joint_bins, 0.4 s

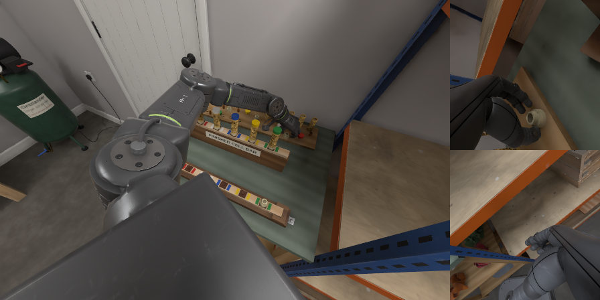R joints 111 127 -132 125 -76 57 -141, 264 -330 105, -14 87 -48, 76 -21 -62, 81, tips 13 -10 103, 18 89 104, 3 90 105, -11 90 102, -24 88 86. L joints 73 52 -98 71 107 -26 -62, 627 310 34, 32 19 -93, -50 87 0, 29, tips 12 -19 104, 20 -60 105, 5 -59 105, -8 -34 55, -18 -34 48. Torso joints 791. Base. Head 53 53. Camera 97 59 593, 36 49 -80, 80 -60 0

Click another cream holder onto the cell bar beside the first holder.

128 128 128 128 128 128 128 255 128 128 128 128 128 128 128 128 128 128 128 128 128 128 128 142 137 123 146 114 122 149 90 128 128 128 128 128 128 128 128 128 128 128 128 128 128 130 128 128 128 128 128 128
